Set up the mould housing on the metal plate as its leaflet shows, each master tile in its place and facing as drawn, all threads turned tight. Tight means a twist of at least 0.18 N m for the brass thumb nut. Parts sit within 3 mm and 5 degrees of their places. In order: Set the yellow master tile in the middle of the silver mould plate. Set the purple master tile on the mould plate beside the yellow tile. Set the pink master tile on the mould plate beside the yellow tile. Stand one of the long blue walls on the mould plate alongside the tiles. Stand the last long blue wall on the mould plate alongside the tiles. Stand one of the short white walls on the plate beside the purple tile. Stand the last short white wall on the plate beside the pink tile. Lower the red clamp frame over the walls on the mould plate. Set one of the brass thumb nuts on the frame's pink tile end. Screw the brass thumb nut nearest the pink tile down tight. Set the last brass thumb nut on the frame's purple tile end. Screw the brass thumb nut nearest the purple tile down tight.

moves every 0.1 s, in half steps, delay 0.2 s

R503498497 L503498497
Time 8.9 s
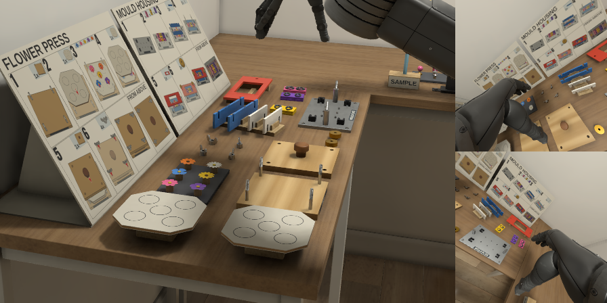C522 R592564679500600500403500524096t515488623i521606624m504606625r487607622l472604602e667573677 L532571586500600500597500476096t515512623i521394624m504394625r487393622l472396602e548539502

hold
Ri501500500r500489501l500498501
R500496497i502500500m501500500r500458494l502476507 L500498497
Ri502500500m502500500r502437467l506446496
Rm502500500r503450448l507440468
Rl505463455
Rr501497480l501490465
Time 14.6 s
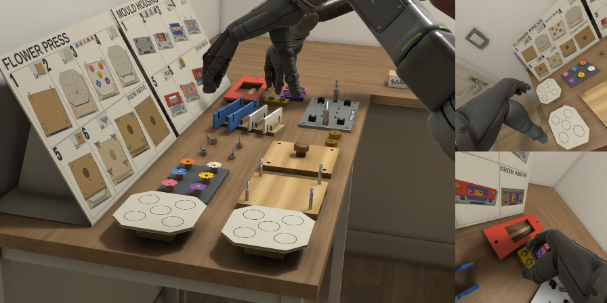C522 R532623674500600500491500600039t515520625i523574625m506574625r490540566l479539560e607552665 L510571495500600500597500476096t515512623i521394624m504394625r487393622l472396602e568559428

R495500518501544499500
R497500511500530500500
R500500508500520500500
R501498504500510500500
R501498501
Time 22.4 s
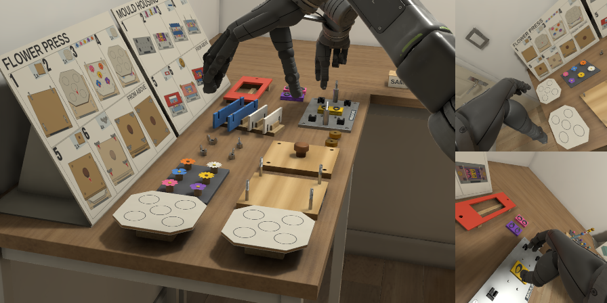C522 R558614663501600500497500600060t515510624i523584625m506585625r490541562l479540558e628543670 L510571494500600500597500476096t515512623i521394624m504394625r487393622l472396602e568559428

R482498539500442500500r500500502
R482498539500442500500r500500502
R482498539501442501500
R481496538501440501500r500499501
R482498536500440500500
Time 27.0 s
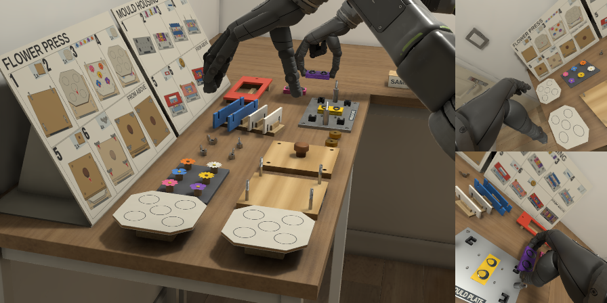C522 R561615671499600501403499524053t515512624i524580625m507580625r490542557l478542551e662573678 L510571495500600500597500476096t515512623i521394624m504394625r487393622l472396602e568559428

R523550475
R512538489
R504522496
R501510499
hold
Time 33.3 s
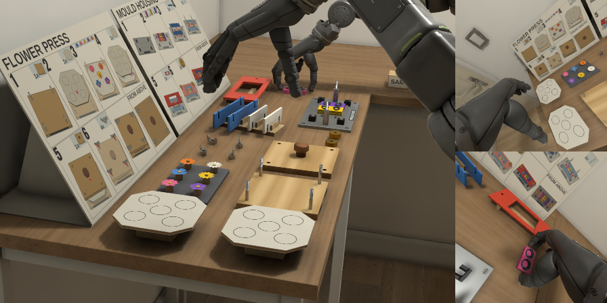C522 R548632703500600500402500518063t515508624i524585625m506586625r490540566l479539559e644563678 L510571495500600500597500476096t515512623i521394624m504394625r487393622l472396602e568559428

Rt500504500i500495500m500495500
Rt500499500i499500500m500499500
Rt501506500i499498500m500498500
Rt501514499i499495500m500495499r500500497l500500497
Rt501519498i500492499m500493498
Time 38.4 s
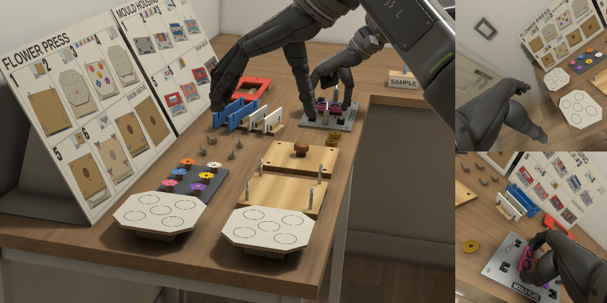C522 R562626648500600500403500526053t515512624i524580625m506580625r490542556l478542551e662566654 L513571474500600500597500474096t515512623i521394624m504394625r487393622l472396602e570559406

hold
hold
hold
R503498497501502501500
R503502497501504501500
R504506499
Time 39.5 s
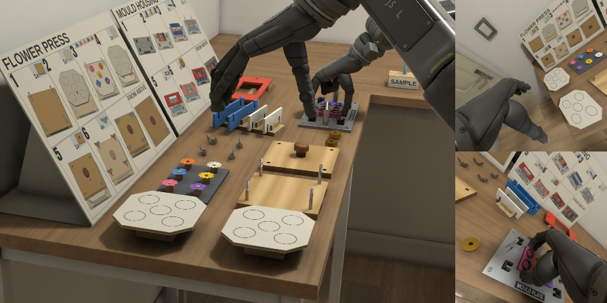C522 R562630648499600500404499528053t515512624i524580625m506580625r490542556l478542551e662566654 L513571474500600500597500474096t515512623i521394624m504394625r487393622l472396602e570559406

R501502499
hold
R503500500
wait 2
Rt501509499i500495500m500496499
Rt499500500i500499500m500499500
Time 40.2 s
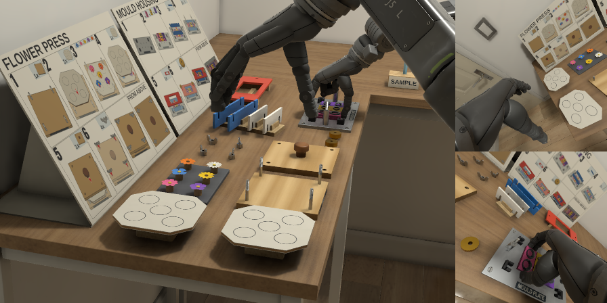C522 R562630648500600500404499528054t515511624i524580626m507581625r490542556l478542551e662566654 L513571474500600500597500474096t515512623i521394624m504394625r487393622l472396602e570559406

Rt500499500i500501500m500501500
Rt500499500i500502500m500502500
Rt500498500i500502500m500503500
Rt500497500i500503500m500503500
Rt500495500i500504500m500505500r500500503l500499501
Rt500495500m500505500r500499504l501497503
Rt500495500i499502500m500504500r500497504l500498505
Rm499503500r500499505
Rr500499504l500500502
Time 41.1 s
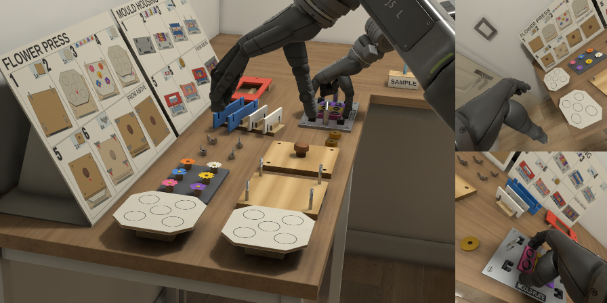C522 R562630648500600500404499528065t515506624i524586626m507587625r490541559l479539554e662566654 L513571474500600500597500474096t515512623i521394624m504394625r487393622l472396602e570559406

R501498499t500501500m500501500r500500505l501500504
R501488499t500507500i500497500m500497500r500500502l501500503
R501472499t501514500i500494500m500493500r500501498l501501499
R494450497t501518499i500492500m500490499r500500497l501500497
R484432496500502500500t500496500i500503500m500501500r500500501l500500501
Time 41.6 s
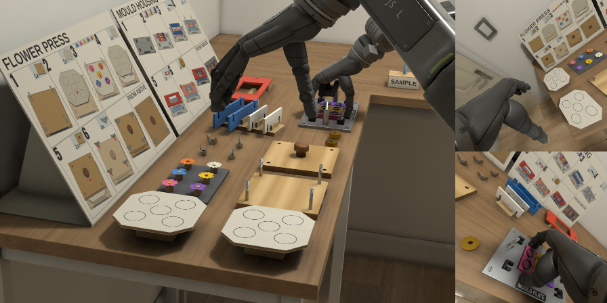C522 R562629648500600500404500528062t515509625i523585626m506587625r490540565l479539559e663566654 L513571474500600500597500474096t515512623i521394624m504394625r487393622l472396602e570559406

R462430493500504500500t499498500i500497500m500498500r500500503
R432444488500508500500t499503500i500492500m500493501e425428490
R407464483500510500500t500511500i500488500m500488500e397424481
R391482478500510500500t500511500i500488500m500488500
R387494480500510500500t500511500i500488500m500488500
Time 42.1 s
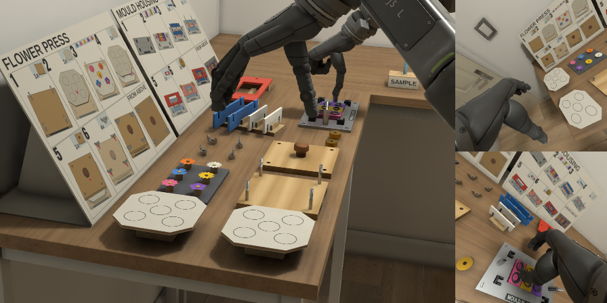C522 R551615647500600500405500532044t515518624i524576626m506577625r490540566l479539559e648552652 L513571474500600500597500474096t515512623i521394624m504394625r487393622l472396602e570559406

R387496480501512501500t500509500i500494500m500490500
R387498480501512501500t500504500i500495500m500495500
R388498481500512503500t500500499m500499500
R398504482500510503500t500505499i500495499m500497499r500500499l500500499
R414512484501510501500t500502500i500499500m500499500r500499500l501500500
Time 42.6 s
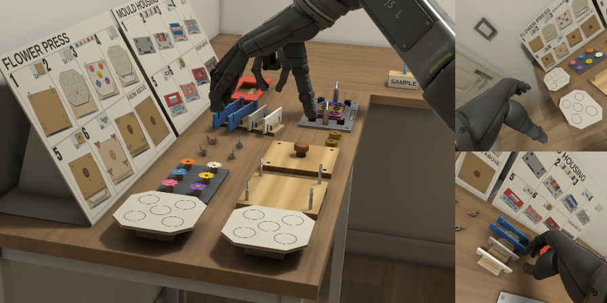C522 R521614641501600500409500541017t515531625i524563626m506563625r490540566l479539559e616544639 L513571474500600500597500474096t515512623i521394624m504394625r487393622l472396602e570559406

R439516490t500504499i500497499m500498499r500500499
R467516496501504501500t500499500i500501500m500500501r500500501l500500501
R489512503
R497506503t500498501
R500502503
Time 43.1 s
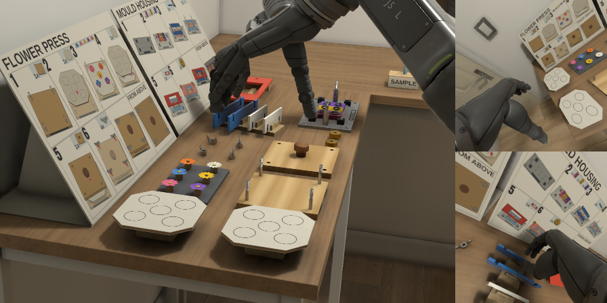C522 R504618638501600501411500546012t515534624i524560625m506561625r490540566l479539560e602548631 L513571473500600500597500474096t515512623i521394624m504394625r487393622l472396602e570559405

Rm500500499
hold
hold
R503508500497500500500
R503518500497498500500
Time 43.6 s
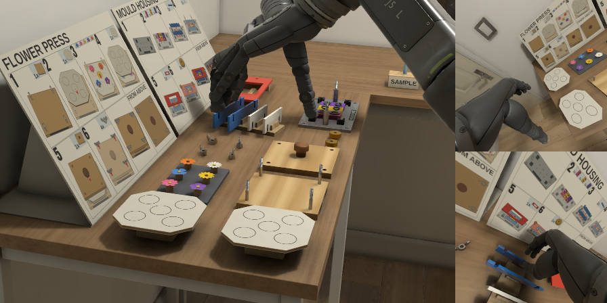C522 R503619638500600501411500546014t515532624i524561625m506561625r490540566l478539560e601549631 L513571473500600500597500474096t515512623i521394624m504394625r487393622l472396602e570559405

R503524500
R503524500
R503522500
R503516500t500503500i500497500m500498500
R501508501t500505500i500495500m500496500
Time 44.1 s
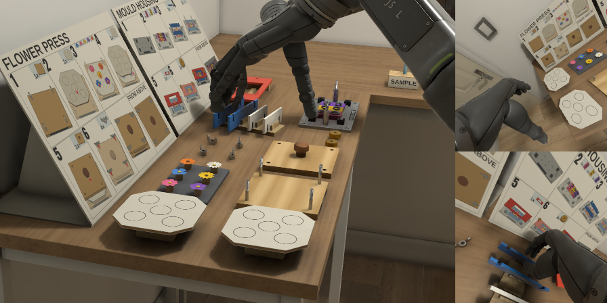C522 R503625638500600499411500545014t515532624i524561625m506561625r490540566l478539560e601551631 L513571474500600500597500474096t515512623i521394624m504394625r487393622l472396602e570559406

Rt500505500i500495500
R503500500t500505500i500495500m500496500
Rt500505500i500495500m500496500
Rt500501500m500496500
Rt500500499i500500499m500495500
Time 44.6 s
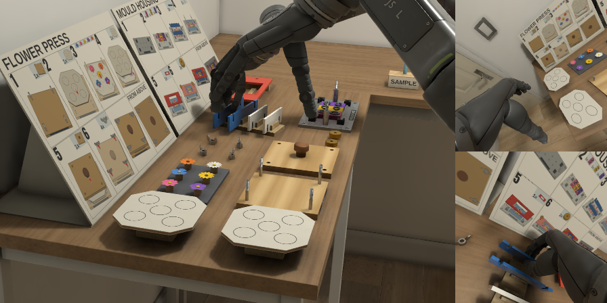C522 R503626638500600500411500545003t515538625i524555626m506556625r490540566l478539560e600552631 L513571474500600500597500474096t515512623i521394624m504394625r487393622l472396602e570559406

Rt500509497i499496498m500498499r500500499l500500499
Rt501517495i498494498m500497498r500500497l501500497
Rt502521493i498491497m500495496
R501494499i498490496m499493496r500500497l501500497
R501488499i498489496m499492496r500500497l501500498
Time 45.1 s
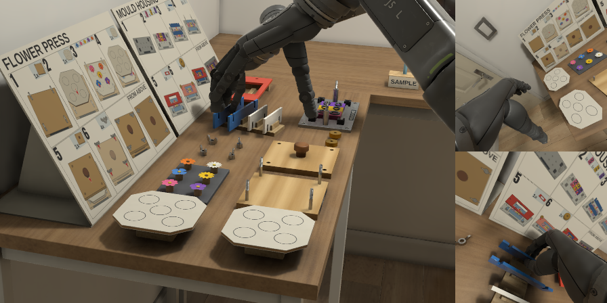C522 R503626638500600500411500546000t515540624i524555626m506555625r490540564l479539557e600552631 L513571473500600500597500474096t515512623i521394624m504394625r487393622l472396602e570559406

R500472500t502517493r500500497l500500498
R503456500r500500497l500500498
R507442501
R516438504499498499500r500500497l500501498
R538446516496496493500
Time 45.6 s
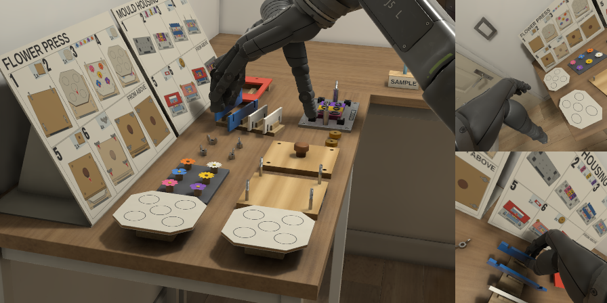C522 R504618638500600500411500546000t515540624i525554626m506555625r490540560l479539554e602549631 L513571474500600500597500474096t515512623i521394624m504394625r487393622l472396602e570559405

R562460529493492487500
R582476537492490483500r500501499l500501498
R593486540492490480500
R597494539493490479500
R597498539493488479500r499501499l500501499
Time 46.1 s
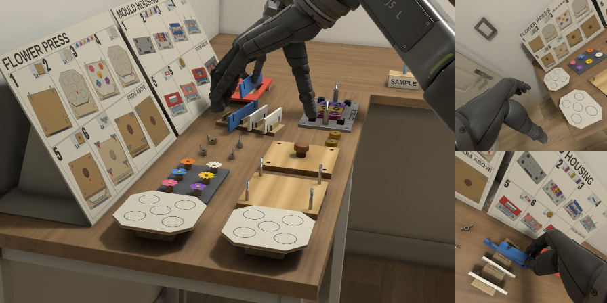C522 R520609645512599494409513539000t515540624i525553626m506555625r491541557l478541551e615545639 L513571474500600500597500474096t515512623i521394624m504394625r487393622l472396602e570559405

R596500540493488479500
R597504542493488479500
R590518537493490479500m500492496r500502499
R582534534493492482500
R558546524496494487500
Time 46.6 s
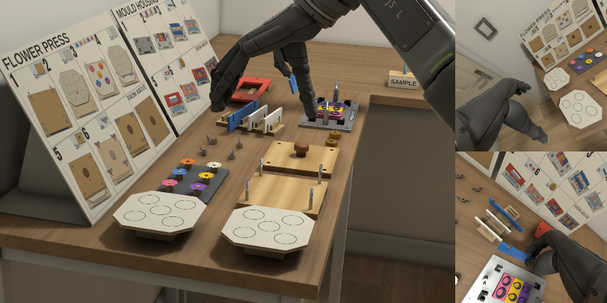C522 R546611656531595490410532528000t515540624i525553626m506555625r490542556l478542551e631548647 L513571474500600500597500474096t515512623i521394624m504394625r487393622l472396602e570559406

R537550514497496491500
R516538504
R506522500
R501508499e497510503
R501502499
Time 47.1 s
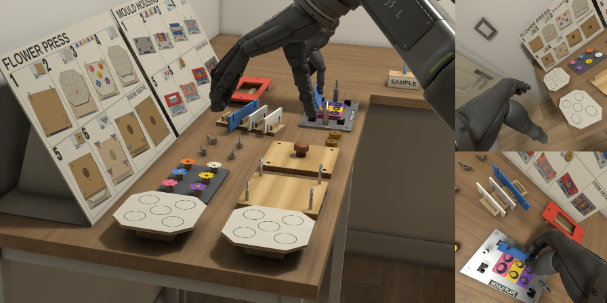C522 R555622659537592489411539524000t515540624i525553626m507555625r490543556l478542551e635553650 L513571474500600500597500474096t515512623i521394624m504394625r487393622l472396602e570559406

hold
Rt503518493m499491495
R501498499
hold
hold
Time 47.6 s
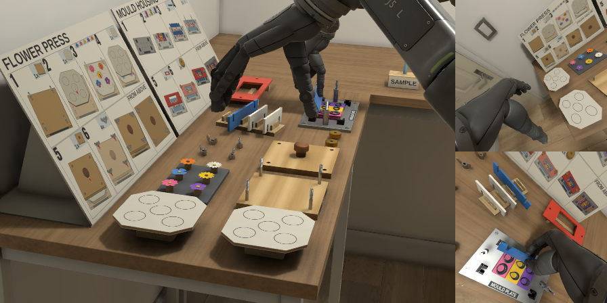C522 R555623659537592489411539525000t515539624i525553626m507555625r490543556l478542551e635554650 L513571474500600500597500474096t515512623i521394624m504394625r487393622l472396602e570559406

hold
R503500497507508504500
R503504497511516509500
R499506499508512506500
R493504501
R492504500501500504500
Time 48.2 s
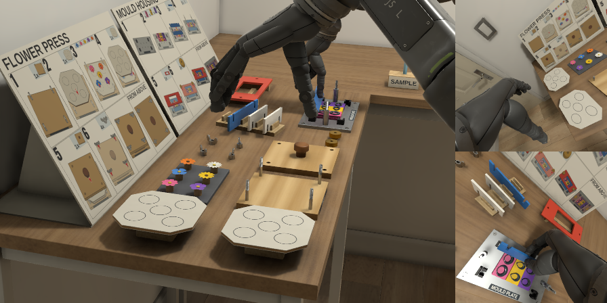C522 R555624659533594491412534532000t515539624i525553626m507555625r490543556l478542551e637553650 L513571474500600500597500474096t515512623i521394624m504394625r487393622l472396602e570559406

R494502500503500511500t504518494
R506500500506500520500
R513500499507500527500
R517504497510500533500
R517506494508500534500
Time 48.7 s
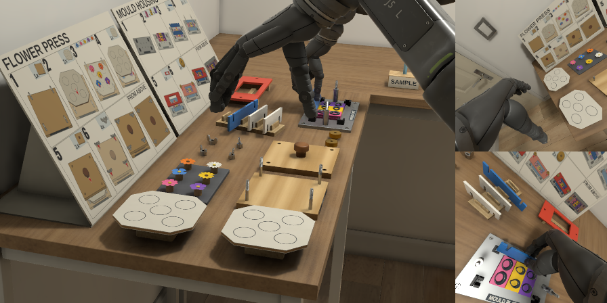C522 R554625660524597494409524534000t515539625i525553626m507555625r490543556l478542551e643556652 L513571474500600500597500474096t515512623i521394624m504394625r487393622l472396602e570559406

R517508494508500531500
R516508496507502527500
R510502496504500518500
R506500497
hold
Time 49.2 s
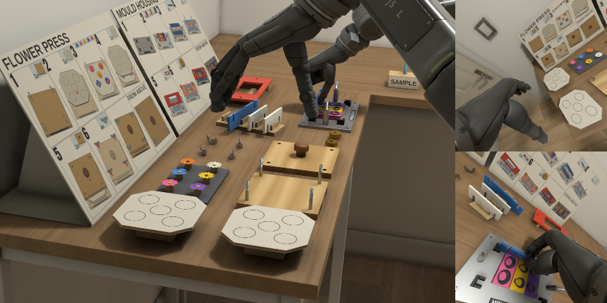C522 R557627659497600501406496535000t516539625i525553626m507555625r490543556l478542551e659565654 L513571474500600500597500474096t515512623i521394624m504394625r487393622l472396602e570559406

hold
Rt502509497i498495498m499495498
Rt501500500i500499500m500499500
Rt500499500i500501500m500501500
Rt500498500i500501500m500501500
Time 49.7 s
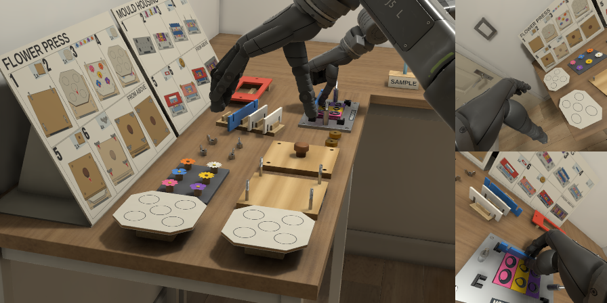C522 R557627659495600501406495535001t516539625i525554626m507556626r490543556l478542551e659565654 L513571474500600500597500474096t515512623i521394624m504394625r487393622l472396602e570559406

Rt500498500i500502499m500502499
Rt500496500i500502499m500502499
Rt500492500i500507499m500506499r500498504l500498503
Rt500491500i499505500
Rt499491500i499503500m499502500r500498507l501498506
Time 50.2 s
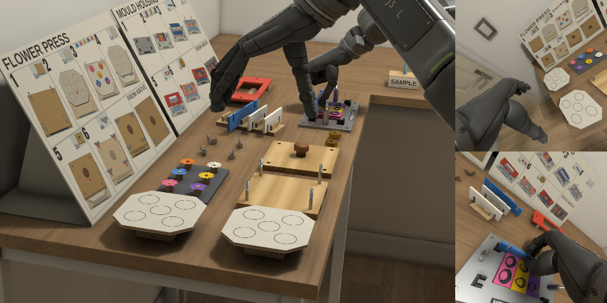C522 R557627659495600501406495535007t516537624i525558625m507560625r490543557l478542551e659565654 L513571474500600500597500474096t515512623i521394624m504394625r487393622l472396602e570559406

Rt499496500m499498500l500500504
Rt500501500m500498501r500500504l501500502
Rt500503500i500499500r500500502l500500502
R501484499r500500502
R501466499l500500502
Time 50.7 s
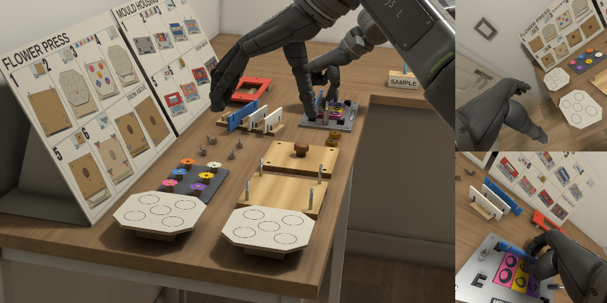C522 R557627659496600501406495535015t515531624i524561625m507561625r490541564l478540557e659566654 L513571474500600500597500474096t515512623i521394624m504394625r487393622l472396602e570559406

R494450494r500500501
R483442489500502500500
R458444477501504499500i500501500l501499501
R428460461500506497500e417444490
R404476446499506496500e393438480
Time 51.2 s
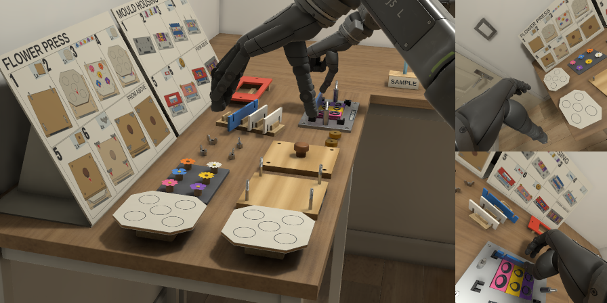C522 R552615657496600502407495536013t515532624i524561625m507561626r490541566l478539559e656560654 L513571474500600500597500474096t515512623i521394624m504394625r487393622l472396602e570559406

R396490440499508496500
R393494440499508499500
R396498440499508499500
R403506444499508499500
R418516454500506500500
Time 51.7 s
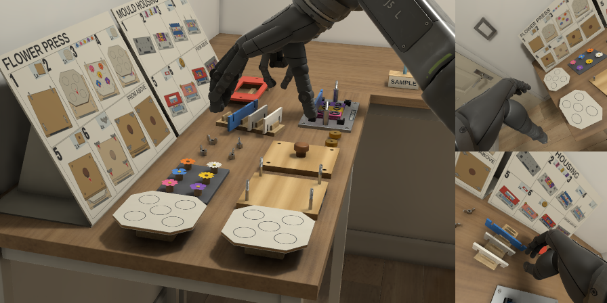C522 R525613642499600500409499542014t515532624i524562625m507561626r490540566l479539560e624547644 L513571474500600500597500474096t515512623i521394624m504394625r487393622l472396602e570559406

R442520467500504500500
R470520481
R492514494
R500510500
hold
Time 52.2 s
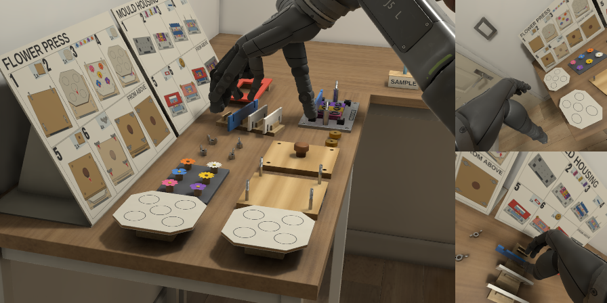C522 R512618634501600500411500545014t515532624i524562625m507561626r490540566l479539560e609548636 L513571473500600500597500474096t515512623i521394624m504394625r487393622l472396602e570559406

R500500500
hold
hold
hold
R501508501
R501518501
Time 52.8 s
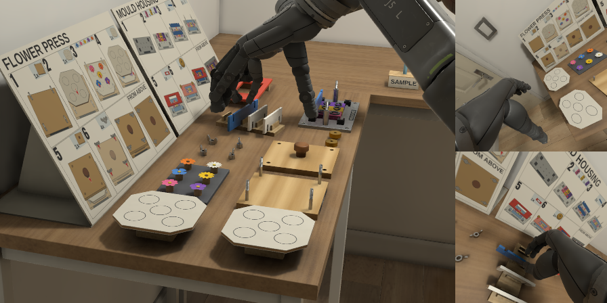C522 R511619634500600500411500545014t515532624i524562625m507561626r490540566l479539560e609548636 L513571473500600500597500474096t515512623i521394624m504394625r487393622l472396602e570559406

R501524501
R503524500
R503522500
R503514500t500502500i500498500m500496500
R501508499t500504500i500495500m500494500
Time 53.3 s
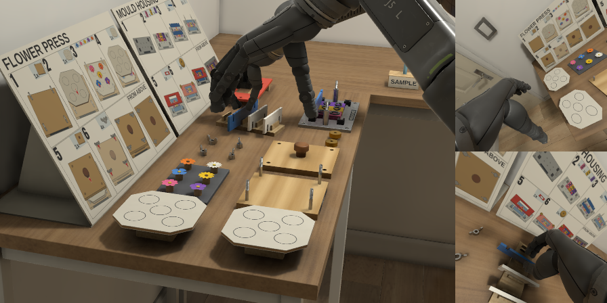C522 R511624634500600500411500545014t515532624i524562625m507561626r490540566l479539560e607550636 L513571474500600500597500474096t515512623i521394624m504394625r487393622l472396602e570559406

R501504499t500504500m500494499
Rt500504500i500495500m499494499
Rt500504500i500495500m499495500
Rt500499500i500495500m499500500
Rt500502499i499499499m500499499
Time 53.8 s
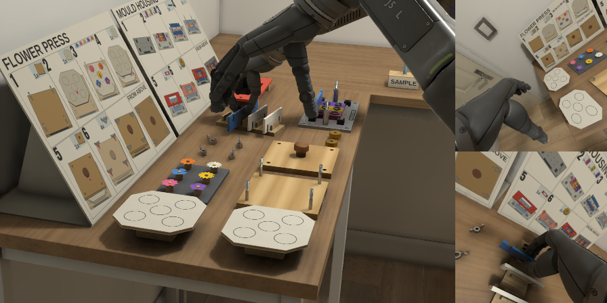C522 R511626634500600500411500545003t515536624i524556625m506554625r490540566l479539560e607551636 L513571474500600500597500474096t515512623i521394624m504394625r487393622l472396602e570559406

Rt501510496i498497498m500496497r500500499l500501499
Rt502517494i498495497m500493496r500500497l500500497
Rt502517494i499493497m499492496l501500497
R503494500r500500497l501500497
R503488500r500500497l501501498
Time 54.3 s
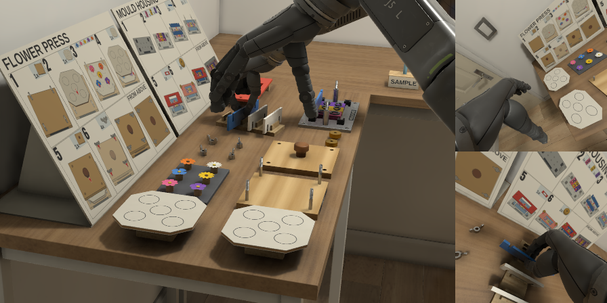C522 R511626634500600500411500545000t515538624i523554625m506554625r490540564l479539558e607551636 L513571474500600500597500474096t515512623i521394624m504394625r487393622l472396602e570559406

R503472500l500500498
R503458500r500500497l500500498
R504444501
R513440504500498503500r500501497l500501498
R537446512503496506500e549484524
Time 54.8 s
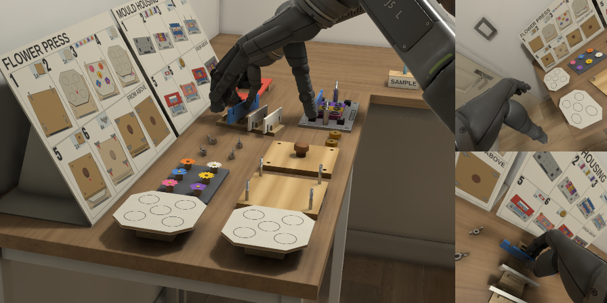C522 R511620634500600500411500545000t515538624i524554625m505553625r490540560l479540554e609548636 L513571474500600500597500474096t515512623i521394624m504394625r487393622l472396602e570559406

R564460519504494510500e576492540
R588474526506494514500r499501498l500501499e600502550
R600486530507492516500e616516552
R604494532507490516500e624538549
R604500532507490516500
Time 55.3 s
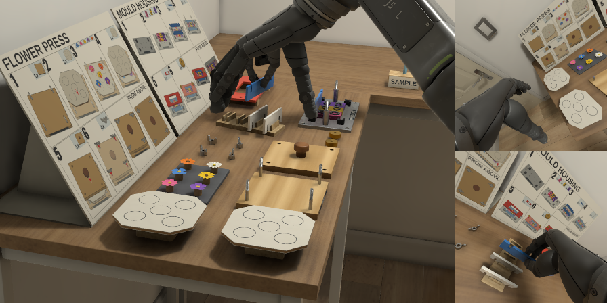C522 R525609639491600504409491541000t515538624i524554625m505553625r490542557l479541552e631547647 L513571474500600500597500474096t515512623i521394624m504394625r487393622l472396602e570559405

R603500530507490516500
R603498530506490517500
R603502530506492517500m500492496r500501499l500501499
R600508530506492517500
R596522529506492514500e615650460
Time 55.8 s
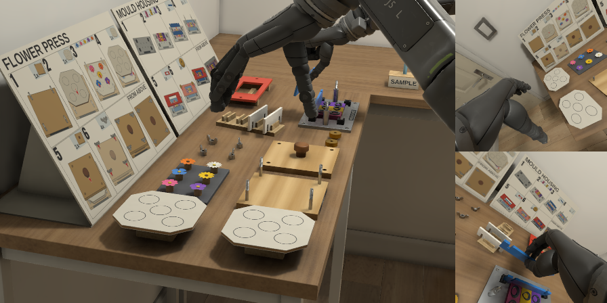C522 R552609647475596508409474532000t515538624i524554625m505553625r490542556l478541552e667571654 L513571474500600500597500474096t515512623i521394624m504394625r487393622l472396602e570559406

R586534527504492513500e598622445
R562546520503494509500e571586449
R537550512501496504500e545552463
R516538504e524522482
R506524500500500500500e510508493
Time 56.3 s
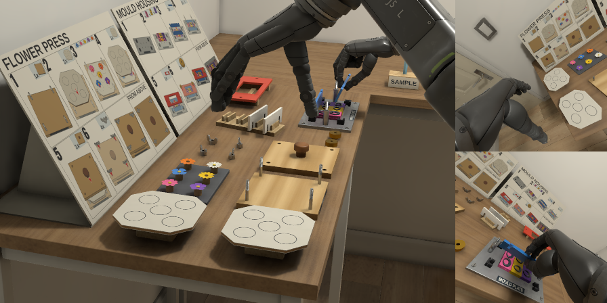C522 R572617654463592510411462525000t515538624i524554625m506553625r490543556l478542551e689599642 L513571474500600500597500474096t515512623i521394624m504394625r487393622l472396602e570559406

R500510500
R500504500
hold
hold
hold
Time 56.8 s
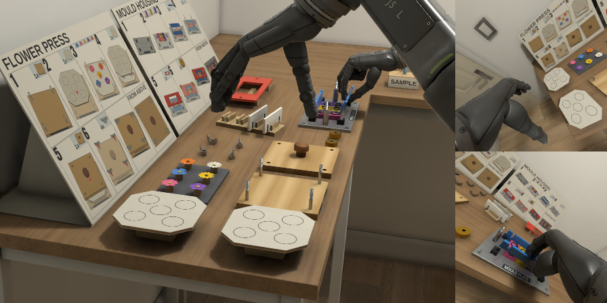C522 R574622654463592510411461524000t515538624i524554625m506553625r490543556l478542551e690601641 L513571474500600500597500474096t515512623i521394624m504394625r487393622l472396602e570559406

R500504497501498504500
R501508493504496507500
R507508493
R510504496
R508504497500500497500
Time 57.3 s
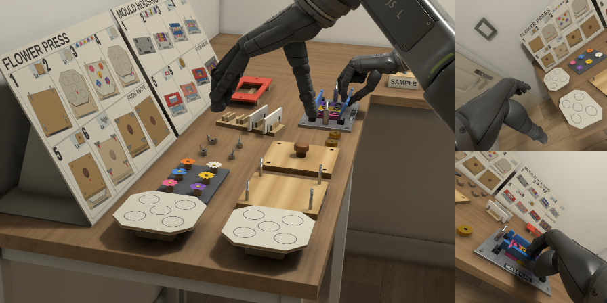C522 R574624654460591511412458522000t515538624i524554625m506553625r490543556l478542551e692603639 L513571474500600500597500474096t515512623i521394624m504394625r487393622l472396602e570559406

R506504497499498490500
R499502499496498482500
R490502501493500473500
R486502503490500467500
R486504503490500465500
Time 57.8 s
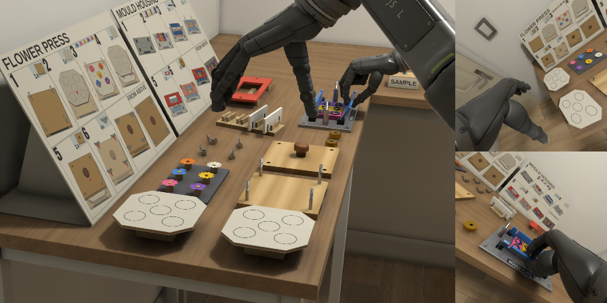C522 R575625654471595508407469522000t515538624i524554625m506553625r490543556l478542551e689597643 L513571474500600500597500474096t515512623i521394624m504394625r487393622l472396602e570559406

R487504504492500469500
R489504503493502470500
R493504501496502482500
R497502500
Rt501515495
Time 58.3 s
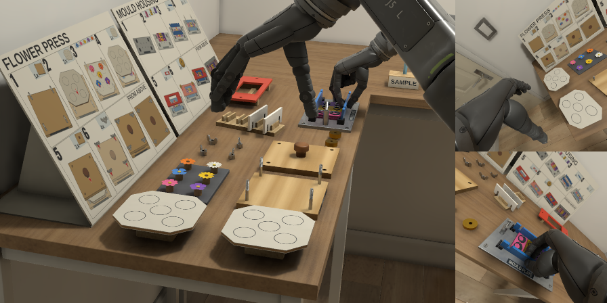C522 R572627654497600501403496524000t515538624i524554625m506553625r490543556l478542551e676582651 L513571474500600500597500474096t515512623i521394624m504394625r487393622l472396602e570559406

hold
hold
hold
Rt500508497i499497499m500496498
Rt500500499i500499500m500499500
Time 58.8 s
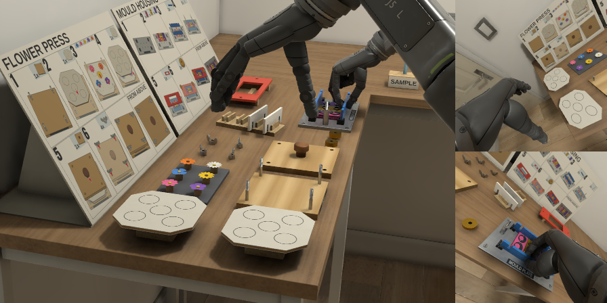C522 R572627654497600501403496524000t515538624i524554625m506553625r490543556l478542551e676582651 L513571474500600500597500474096t515512623i521394624m504394625r487393622l472396602e570559406

Rt500499500i500501500m500501500
Rt500499500i500502500m500502500
Rt500499500i500503500m500503500
Rt500498500i500503500m500503500
Rt500497500i500503500
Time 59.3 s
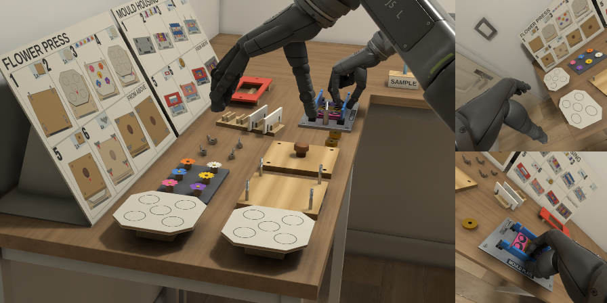C522 R572627654497600501403496524005t515536624i524556625m506556625r490543556l478542551e676582651 L513571474500600500597500474096t515512623i521394624m504394625r487393622l472396602e570559406

Ri500503500m500503500r500500503l500498503
Rm500503500r500499504l500499503
Rr500499503l500500503
Rr500500502l501500502
R501496499r500500502
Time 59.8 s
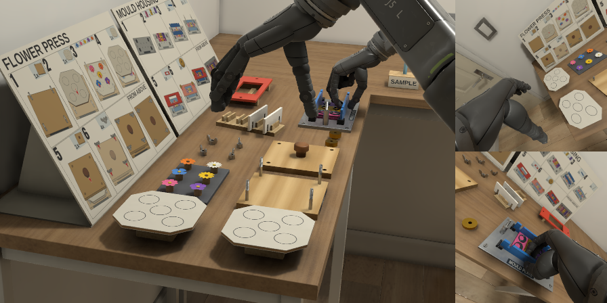C522 R572627654497600501403496524011t515533624i524560625m506560625r490542559l478541554e676582651 L513571474500600500597500474096t515512623i521394624m504394625r487393622l472396602e570559406

R501486499
R501468499r500500502l500499502
R496452493r500500502l501498503
R489442486r500500502
R487452484i499501500r500500502l501499502
R492474491r500500502l500500502
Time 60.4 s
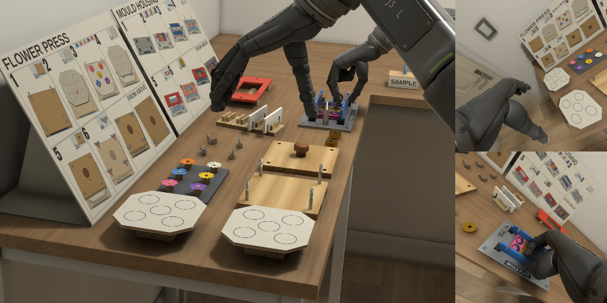C522 R571620653496600501403496524012t515533624i524560625m506560625r490542562l479539557e674580652 L513571474500600500597500474096t515512623i521394624m504394625r487393622l472396602e570559406

hold
Rr500499501
Rr500499501
hold
hold
R501498499500502500500r500500501
